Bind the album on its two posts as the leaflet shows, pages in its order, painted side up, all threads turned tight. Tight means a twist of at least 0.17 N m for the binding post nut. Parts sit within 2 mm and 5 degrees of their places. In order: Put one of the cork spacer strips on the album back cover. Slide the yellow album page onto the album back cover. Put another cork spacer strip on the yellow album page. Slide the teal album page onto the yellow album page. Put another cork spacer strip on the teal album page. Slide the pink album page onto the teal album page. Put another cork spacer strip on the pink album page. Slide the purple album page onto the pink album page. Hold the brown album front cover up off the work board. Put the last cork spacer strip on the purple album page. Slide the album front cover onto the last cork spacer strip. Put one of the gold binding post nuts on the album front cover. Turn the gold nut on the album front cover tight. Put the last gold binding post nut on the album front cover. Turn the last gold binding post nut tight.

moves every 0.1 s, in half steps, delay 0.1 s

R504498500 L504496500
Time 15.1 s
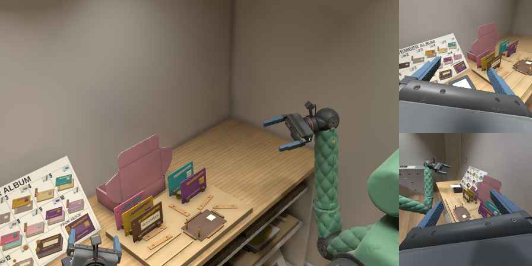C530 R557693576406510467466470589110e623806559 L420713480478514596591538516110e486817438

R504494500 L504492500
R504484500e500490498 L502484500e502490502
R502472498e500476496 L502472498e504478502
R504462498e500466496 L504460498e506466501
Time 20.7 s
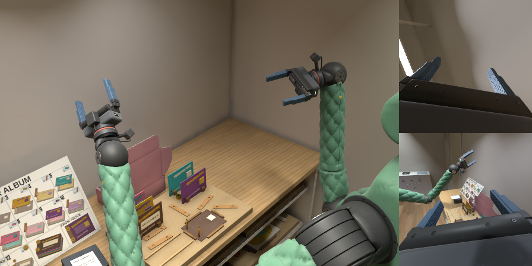C530 R557649576406510467466470589110e622763560 L418631546469443576416554506110e464754423

L548472519496466595500
L556484518499466599500
L560498520499470601500e455426459
L566512519501472602500e455418457
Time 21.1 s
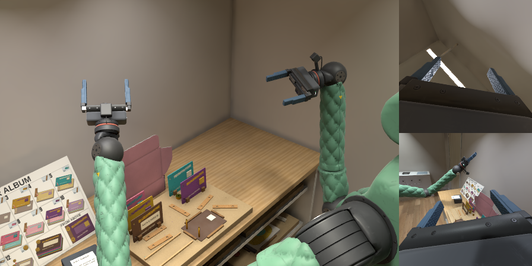C530 R557649576406510467466470589110e623763559 L430627552502432574406474478110e451736411

L572522514505476604500e458418464
L580534515507482606500e463424478
L584540517509490604500e467428494
L581542519510496595500e471432509
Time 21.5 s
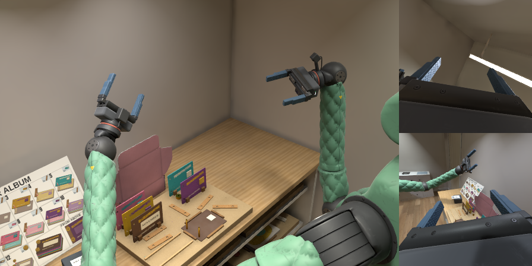C530 R557649575406510467466470589110e623763559 L444633555536443573449422464110e445724405

L572540518509500585500e476442519
L564538515508504578500e479450524
L556538512508506570500e481454530
L547538511507506564500e485460528
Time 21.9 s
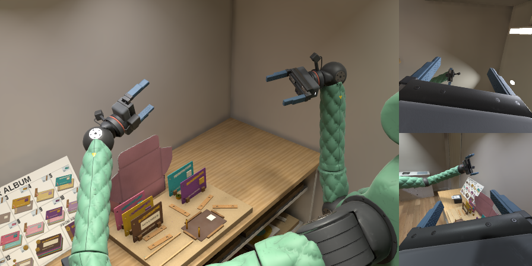C530 R557649576406510467466470589110e623763559 L459643559565470570504410457110e440710405

L537542510507508564500e487460528
L529546505505510564500e487460530
L520548502503510560500e489464525
L510550501502510558500e490466523
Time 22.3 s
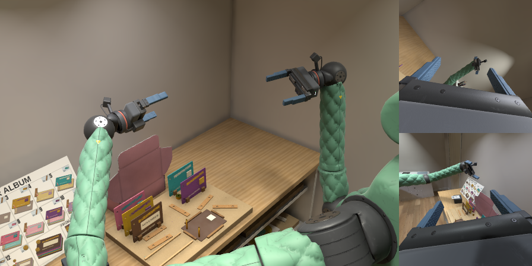C530 R557649576406510467466470589110e623763559 L465654561577501564542423452110e437701409

L500548498500510556500e490464523
L491546495498510553500e492466519
L485546490498512553500e494470517
L479542488497512549500e494470517
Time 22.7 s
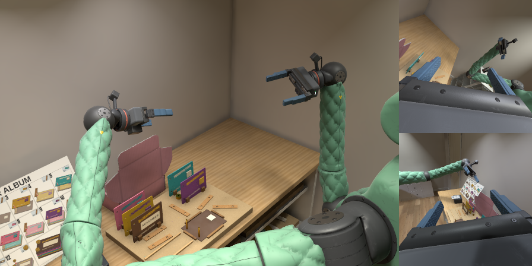C530 R557649576406510467466470589110e623763559 L463667560573536557567449447110e434690411

L474540487495512547500e494470519
L470536485493512545500e496476517
L466532482492510541500e496472517
L464530480492510539500e497476510
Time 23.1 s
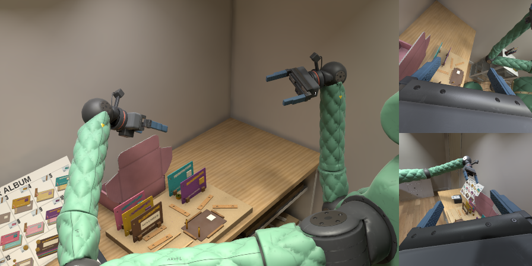C530 R557649576406510467466470589110e623763559 L456676557562561549576470442110e433683411

L461522478492510537500e497478510
L459520478490510533500e497480512
L461516478489508531500e497480512
L464512480491508529500e498480514
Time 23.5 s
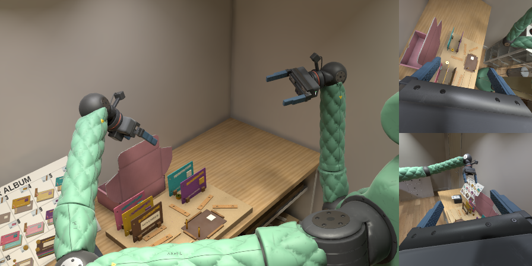C530 R557649575406510467466470589110e623763559 L448681553549577541577484438110e433679411

L463508478491508525500e499486510
L467506477490506523500e499490510
L470504479490504521500e499488508
L474504483492504519500e499492510
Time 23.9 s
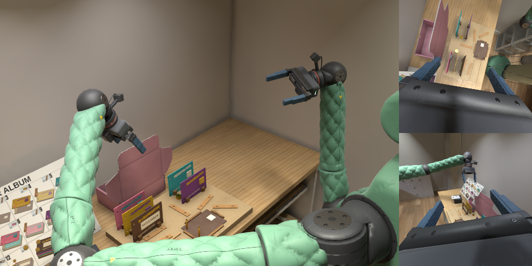C530 R557649575406510467466470589110e623762559 L439683548536587533576494435110e432674410

L476498484494504517500e499490510
L480500484493504513500e499492510
L484498486493504511500
L487498489495502509500
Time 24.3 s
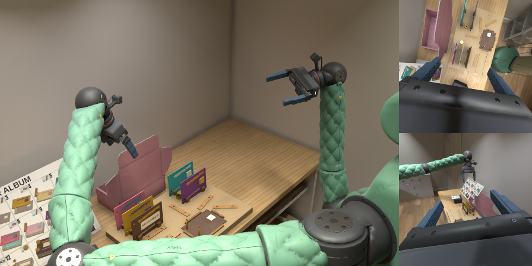C530 R557649576406510467466470589110e623763560 L434684545527592528574499433110e432671410

L491496493497500506500
L495496494
hold
hold
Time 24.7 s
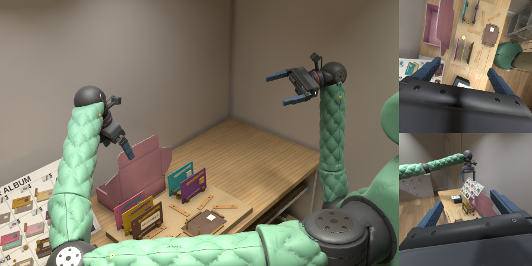C530 R557649576406510467466470589110e623763560 L431684544524594525574500433110e432671410

hold
L504496498500502502500
R504500500 L504498498500502502460
R500510498502498498500 L504510500500500500460
R494524499506494495500 L504528500500500500460
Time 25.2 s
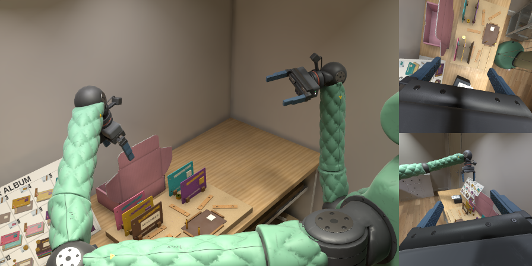C530 R557650576406510467465470589110e623763559 L431685544523594525573500432110e432671410

R486544498511488489500e533510504 L504552500500500500460
R477566496514484484500e567512521 L504576498500500500460
R474582497516482482500e569512521 L504594498500500500460
R474592499518480480500e571506526 L504602500500500502479
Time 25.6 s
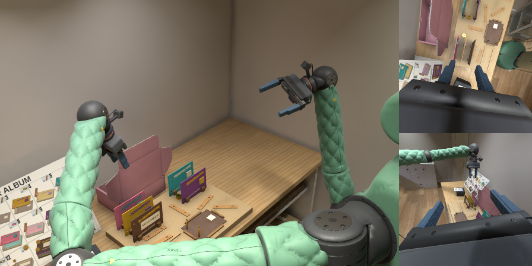C530 R551664575412524458452465581110e635766562 L432702543523594525573500432027e433675406

R472592497518478478500e574494532 L504604500
R470596499518478478500e562490530 L504606498
R470594497520478478500e563480539 L504602498500500500500
R470596497520478478500e550478539 L502600498
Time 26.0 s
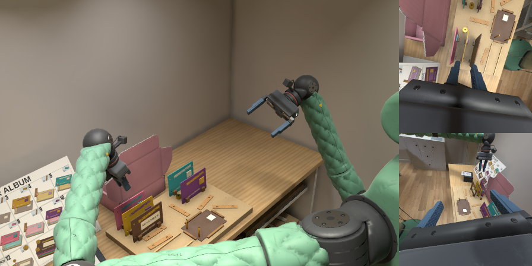C530 R545683575424541450436464568110e646765567 L432723544523594525573500432026e433679404

R474592499520480480500e543470540 L504584498
R472596499520480478500e537464542 L504568498
R472592501520480478500e518464536 L502544500
R472590501520478480500e515454543 L504528500
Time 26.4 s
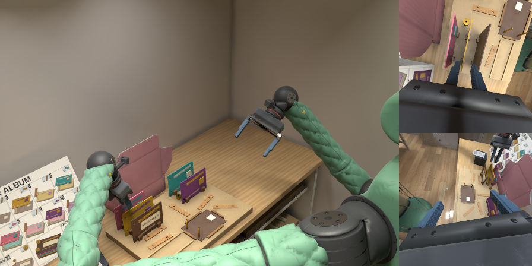C530 R538704575441560447421467552110e657759576 L432741543523594525573500432026e434685403

R472590501518478480500e504456538 L504512498
R474588503518480478500e494454537
R472590501520480478500e488450538
R474588503520480480500 L502496500
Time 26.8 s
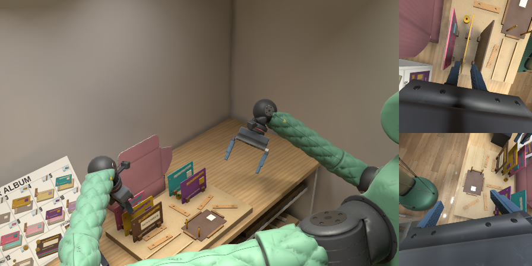C530 R531726575461576448409476533110e659750584 L432744543523594525573500432026e434686403

R472588503520480480500e466460524
R472588503520480480500e463450528
R474586505520480480500
R476582505518480480500e449462514
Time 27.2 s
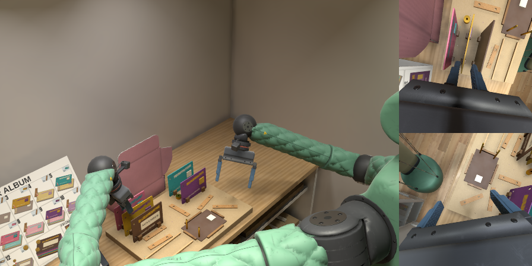C530 R524746576482588456402487515110e655740590 L432744543523594525573500432026e434686403

R478566502514484484500e454456519
R482552504513488489500e457468511
R490538503509492491500
R494524501505494493500
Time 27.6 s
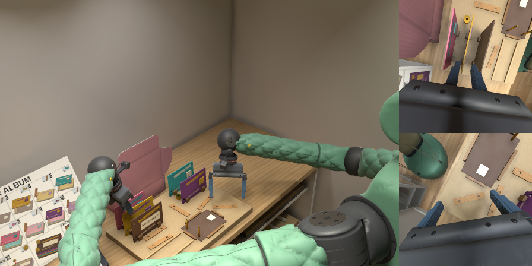C530 R520761577497593464400498503110e647733594 L432744544523594525573500432026e434686403

R498508498504496498500
hold
hold
hold
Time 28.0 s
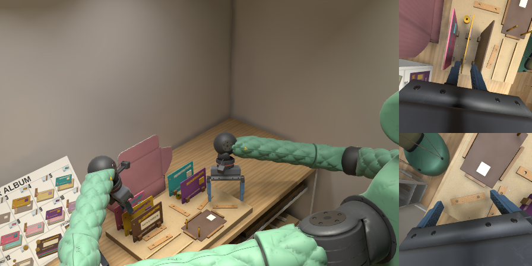C530 R519763577500594465400500500110e644732593 L432744543523594525573500432026e434686403

R502498500
hold
R504496500 L506494499
hold
L504494498
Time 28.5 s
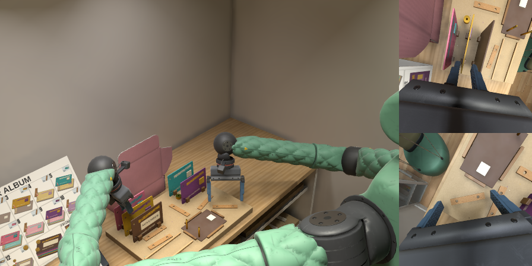C530 R519763577500594465400500500110e644732593 L432743544523594525573500432026e434686403

hold
hold
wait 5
R504496498
hold
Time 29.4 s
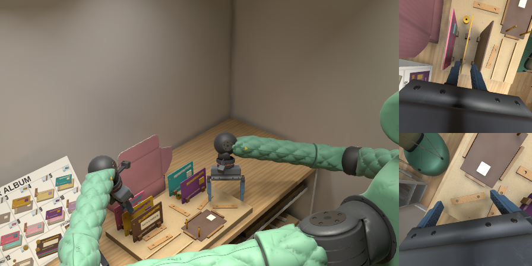C530 R519763577500594465400500500110e644732593 L432743543523594525573500432026e434686403

hold
R502496500
hold
R502498500
R502508498
R500520498500502500500
R500526498
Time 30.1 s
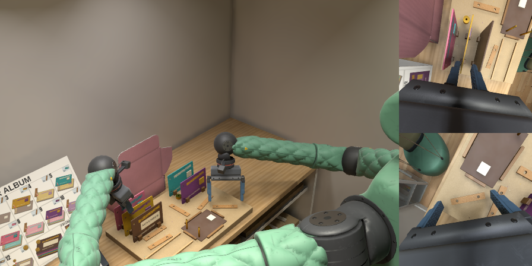C530 R519764577500594465400500500110e644732593 L432743543523594525573500432026e434686403

R500524500
R502520500
R502516498
hold
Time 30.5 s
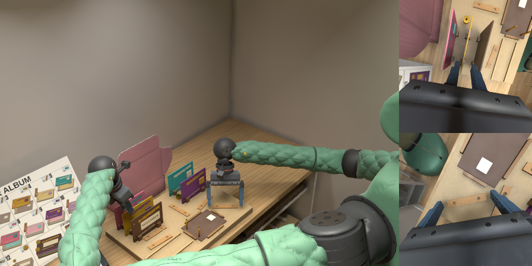C530 R518770577500594465400500501110e644734592 L432743543523594525573500432026e434686403

R502500500
hold
R504498500
R504498500502500500460
R502498500502500500460
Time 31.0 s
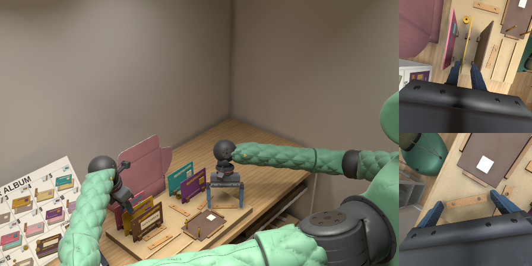C530 R518771577500594465400500501110e644735592 L432743543523594525573500432026e434686403

R502496498500500500460
R502496498500500500490
R502496500500500500490
R504496500500500500490
hold
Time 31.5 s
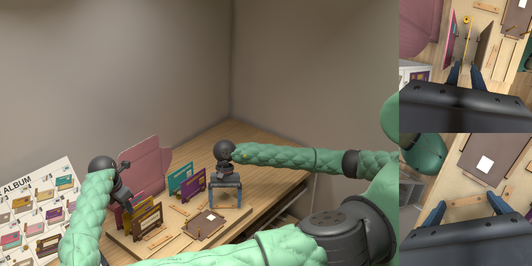C530 R518771577500594466400500501095e644734592 L432743543523594525573500432026e434686403

hold
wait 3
R500484498
R497470494500504502500
R490464485500510502500
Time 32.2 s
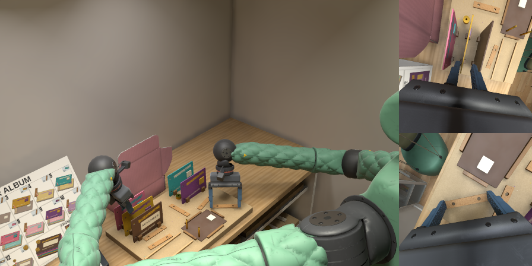C530 R518770576500594466400500501095e644734592 L432743543523594525573500432026e434686403

R483466476500516500500
R472472463500524500500
R461478454498530500500e461516478 L502496500
R456482448498532500500e457520474
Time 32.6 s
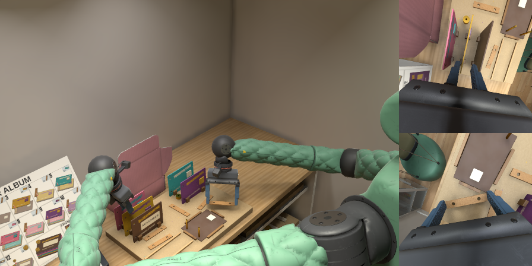C530 R514763571495594467401500514095e641733592 L432743543523594525573500432026e434686403

R456482446500534500500e457518476
R456482444502536502500e457516476
R456480444500538502500e455514475
R456480446500536502500e455512473
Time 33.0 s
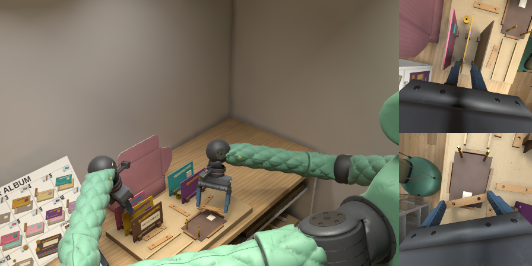C530 R504760560487594469408500539095e634737587 L432743543523594525573500432026e434686403

R461484452500534500500e455512473
R465486458500528500500
R472488465500522502500
R481488474500516502500
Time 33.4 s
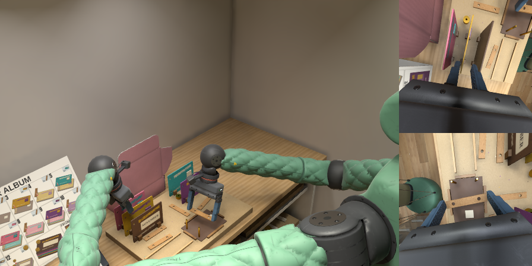C530 R494757549480594473421500561095e626740582 L432743543523594525573500432026e434686403

R490492483500512500500
R495494490500506500500
hold
hold
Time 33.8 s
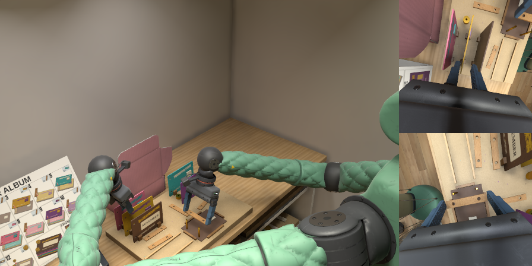C530 R491756545477594475427500568095e623740580 L432743543523594525573500432026e434686404

hold
R504496500
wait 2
R495500492 L500504502
R486504483 L496514504
R484504482500502500500 L496524504
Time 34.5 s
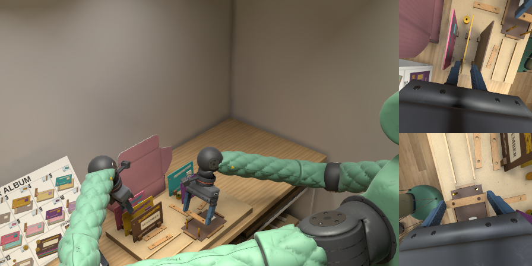C530 R490756545477594475427500568095e622740580 L432744544523594525573500432026e434686404

R488502485 L498530502
R495502490 L502526502
R500504496 L504516500
R502506498
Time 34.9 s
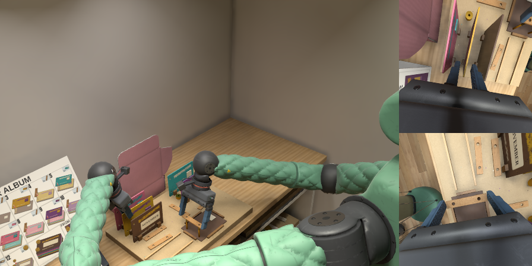C530 R487758542477594475427500568095e619741578 L431750545523594525573500432026e434688405

R504510498 L502498498
R502512500
R502512500
R502512500
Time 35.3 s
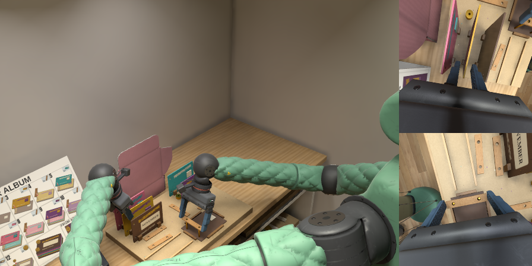C530 R487760541477594475427500569095e620742578 L431751544523594525573500432026e434689405

R504510500
hold
L504496500
R502498498
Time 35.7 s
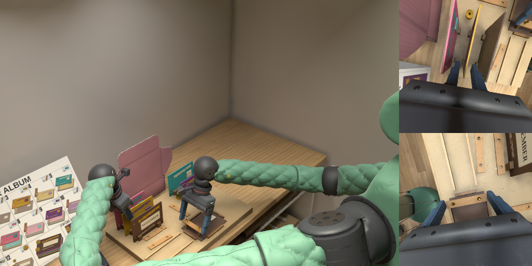C530 R487763542477594475427500569095e620743577 L431752544523594525573500432026e434689405

hold
hold
hold
R502508500
R502518500500500502500e497514488
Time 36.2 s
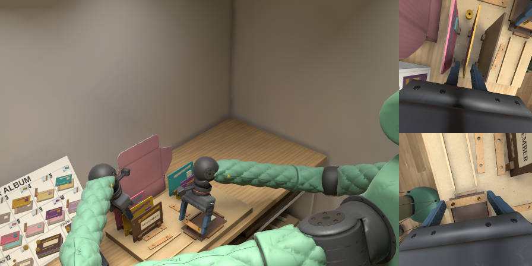C530 R487763541477594475427500569095e620743577 L431752544523594525573500432026e434689405

R504524498e496516486
R504524498e497512488
R502516500
R502508500
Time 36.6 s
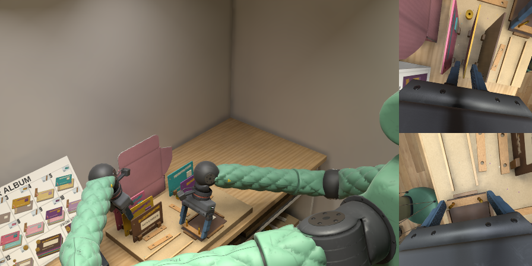C530 R487769541476594475427500568095e622746575 L431751544523594525573500432026e434689405

hold
hold
hold
R502498500500500500515 L502496500500500500474
hold
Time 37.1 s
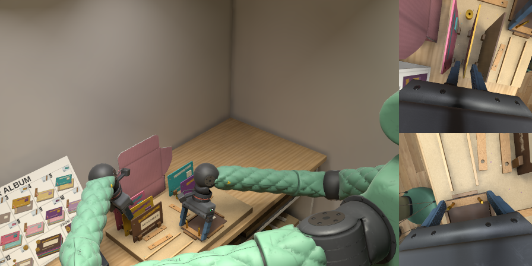C530 R487770541476594475427500569095e622746575 L431752544523594525573500432026e434689405

hold
hold
hold
hold
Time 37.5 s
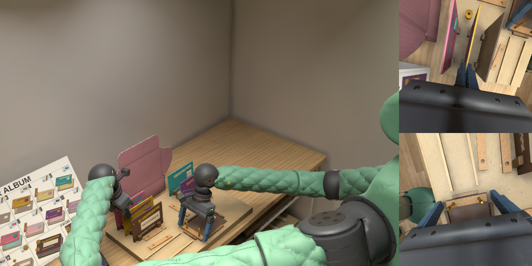C530 R487770541476594475427500569110e622746575 L431752544524594524573499432003e434689405

R504484500502500502500 L502482500
R506470503504500504500 L502466500
R511462507509500509500 L502442500
R515456512512500515500 L502422502
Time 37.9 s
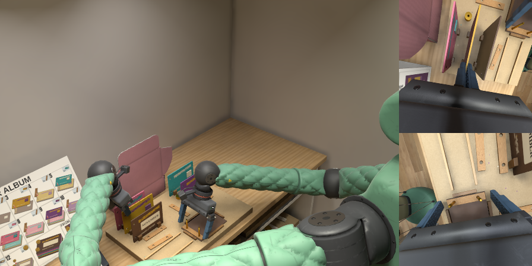C530 R488766542474594478427496568110e622745576 L431747544524594524573499432002e434688405

R520448518516500518500 L508408501500500500500e496480517
R522438522520500522500 L516406502496500496500e495478527
R522434522523500524500 L529418505493500491500e496486535
R523434524525500523500 L543438509489500487500
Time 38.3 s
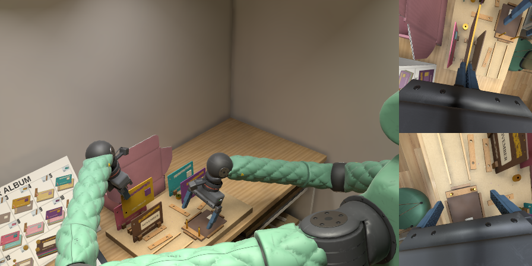C530 R491755546460591490429477567110e629742582 L433729545525594523573497432002e433683406

R523434524525500523500e530488521 L556460512482500482500
R522434522523500524500 L568478515480500478500
R522436522521500524500 L578494518477500476500
R522438520520498522500 L580504517477500474500
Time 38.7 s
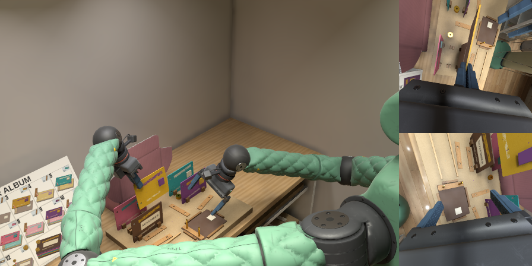C530 R496741551444583506436453560110e637739587 L446722548538592511572478434002e433682415

R520446516518500518500 L584512517475500473500
R515458510514500515500 L582512515475500475500e508522570
R511468507509500511500 L584514517475500475500
R509478505507500507500 L580512517477500474500
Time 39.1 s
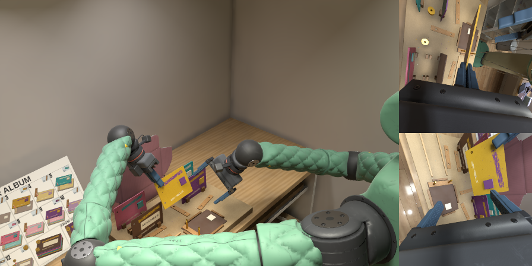C530 R499731555434574515442438553110e643736591 L464725552556583494565452441002e434686427

R506488503 L578512518477500474500
L574510516477500476500
L564508515482500478500
L552506512486500483500
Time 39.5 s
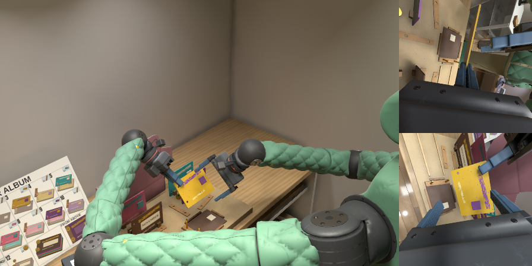C530 R500729556433572516444436552110e645735592 L480728556570569481554431451002e436692439

L537502506489500489500
L526500503493500493500
L514498502
L506496501500500498500
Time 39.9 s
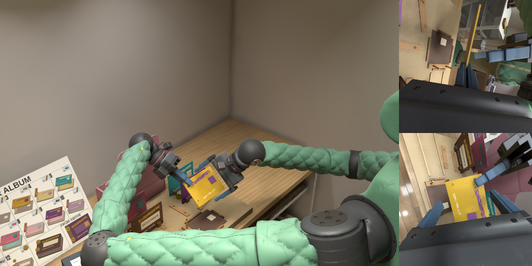C530 R500729556433572516444436552110e645735592 L487730558575561476548424456002e438696444

hold
hold
hold
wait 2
R498504504
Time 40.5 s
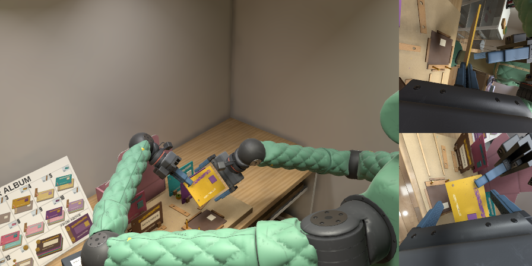C530 R500729556433572516444436552110e645735592 L487729558576561476547424456002e438696444

R493512509
R491516513
R489516513
R491514511
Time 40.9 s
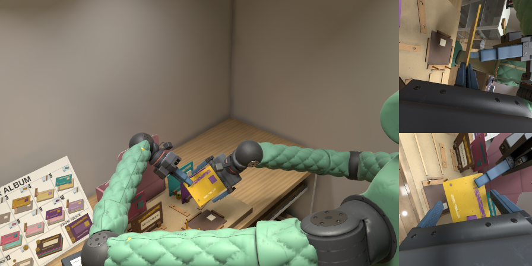C530 R498732558433572516444436552110e645736591 L487729558576561476547424456002e438696444

R495510507
hold
R502500500
R502498500500500500460
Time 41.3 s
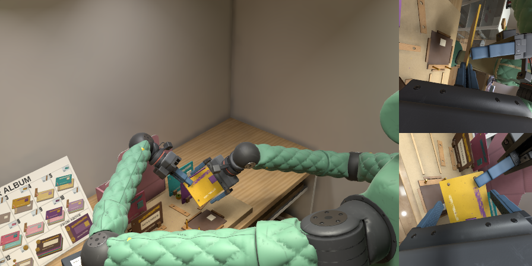C530 R496735560433572516444436552110e645736591 L487729558576561476547424456002e438696444

R502498500500500500460
R504496498500500500460
R504496498500500500490
R502496498500500502490
R502496500500500502490
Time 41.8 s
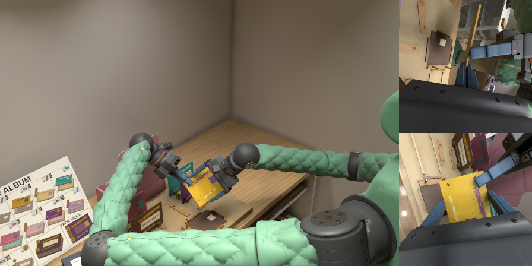C530 R496735560433572516444436552099e645736591 L487729558576561476547424456002e438696444

R504496500
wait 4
L502498498500500500523
hold
hold
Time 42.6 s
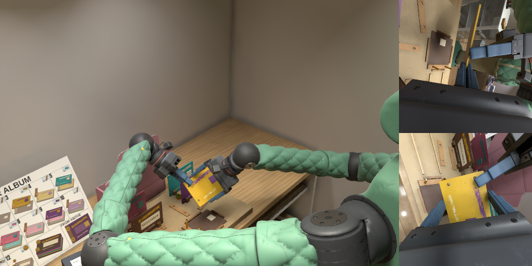C530 R496735560433572516444436552099e645736591 L487730558576561476547424456004e438696444

L504496500
hold
hold
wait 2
L492488503
